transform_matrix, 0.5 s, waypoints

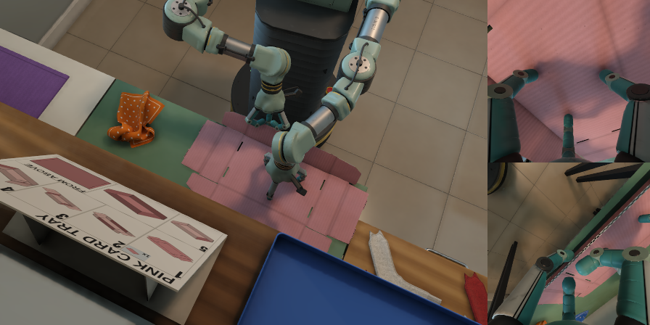R 509 -10 39, 36 10 -93, 93 7 36, 11, tips 0 2 146, 17 10 108, -16 10 108. L 660 68 19, -1 0 -100, 98 -19 -1, 105, tips 0 60 147, 53 -30 146, -52 -31 146. Base. Camera 1122 55 1191, -38 -8 -92, -28 96 3
right matrix: -0.100 0.929 0.356 0.509 0.992 0.068 0.103 -0.010 0.071 0.363 -0.929 0.039; gripper: 0.011; thumb: 0.000 0.002 0.146; index: 0.017 0.010 0.108; middle: -0.016 0.010 0.108
left matrix: 0.191 0.982 -0.007 0.660 0.982 -0.191 0.000 0.068 -0.001 -0.007 -1.000 0.019; gripper: 0.105; thumb: 0.000 0.060 0.147; index: 0.053 -0.030 0.146; middle: -0.052 -0.031 0.146
base: 0.000 0.000 0.000

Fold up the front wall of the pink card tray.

right matrix: -0.100 0.927 0.360 0.511 0.992 0.067 0.103 -0.010 0.072 0.368 -0.927 0.041; gripper: 0.017; thumb: 0.000 0.012 0.139; middle: -0.017 0.010 0.108
left matrix: 0.192 0.981 -0.002 0.659 0.981 -0.192 0.000 0.068 0.000 -0.002 -1.000 0.006; gripper: 0.106; index: 0.052 -0.033 0.147; middle: -0.052 -0.033 0.147
